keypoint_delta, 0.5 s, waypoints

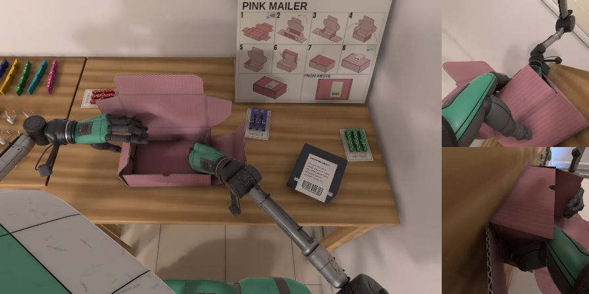R -48 756 415, 3 58 81, -100 1 3, 0, tips 15 40 123, 19 52 125, 6 50 125, -10 43 56, -22 42 51. L -237 684 390, 71 70 10, -71 70 8, 95, tips 15 8 123, 21 -103 125, 4 -102 125, -12 -102 122, -28 -101 104. Base. Camera 781, 0 87 49, 100 0 0

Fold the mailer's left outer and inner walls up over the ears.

R501512500500496503500495503t504528486i500484493m498486492r500500500l501499501 L485510502553468496503465493t498496501i499501501m500500500r500500500l500500500 B500500500
